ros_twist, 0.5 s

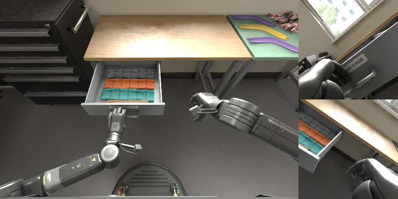R 370 -192 832, 5 11 -99, 100 0 5, 63, tips 15 8 124, 21 86 125, 4 86 125, -13 87 122, -28 88 109. L 405 132 701, 64 0 -77, -77 0 -64, 34, tips 15 -23 124, 21 -71 125, 4 -72 126, -12 -72 121, -28 -74 109. Base. Head 0 52. Camera 105 -1 1322, 55 0 -84, 0 -100 0

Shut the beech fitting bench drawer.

right_twist: {linear: {x: 0.000, y: 0.000, z: 0.000}, angular: {x: 0.00, y: 0.00, z: 0.00}}
right_gripper: {position: 0.063}
right_thumb: {thumb_x: 0.000, thumb_y: 0.000, thumb_z: 0.000}
right_index: {index_x: 0.000, index_y: 0.000, index_z: 0.000}
right_middle: {middle_x: 0.000, middle_y: 0.000, middle_z: 0.000}
right_ring: {ring_x: 0.000, ring_y: 0.000, ring_z: 0.000}
right_little: {little_x: 0.000, little_y: 0.000, little_z: 0.000}
left_twist: {linear: {x: 0.013, y: 0.000, z: -0.019}, angular: {x: 0.00, y: 0.00, z: 0.00}}
left_gripper: {position: 0.034}
left_thumb: {thumb_x: 0.000, thumb_y: 0.000, thumb_z: 0.000}
left_index: {index_x: 0.000, index_y: 0.000, index_z: 0.000}
left_middle: {middle_x: 0.000, middle_y: 0.000, middle_z: 0.000}
left_ring: {ring_x: 0.000, ring_y: 0.000, ring_z: 0.000}
left_little: {little_x: 0.000, little_y: 0.000, little_z: 0.000}
cmd_vel: {linear: {x: 0.000, y: 0.000}, angular: {z: 0.000}}
head: {pan: 0.00, tilt: 0.00}
